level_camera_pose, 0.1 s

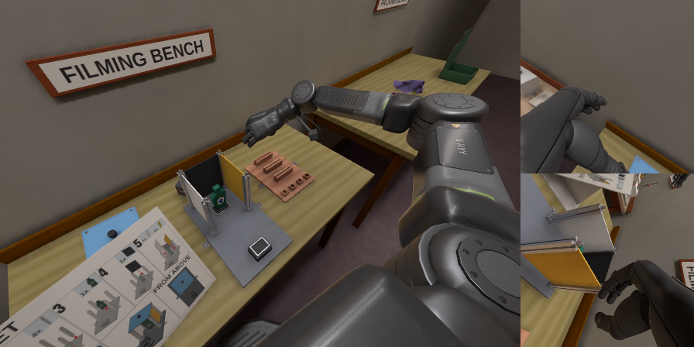R -22 422 561, -39 79 47, -79 -2 -62, 18, tips 15 30 124, 24 63 125, 6 64 125, -10 40 66, -21 39 60. L -588 240 119, -1 70 71, 100 0 2, 96, tips 15 12 123, 21 -106 124, 4 -106 125, -13 -107 122, -28 -104 102. Base. Head -31 46. Camera 694, 0 72 69, 100 0 0
R495606390461579547421498438018t500500500i500500500m500500500r500500500l500500500 L353560280499570571600500502096t500500500i500500500m500500500r500500500l500500500 B500500500 E500500

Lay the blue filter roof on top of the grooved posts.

R494606390461579547421498438018 B531507437
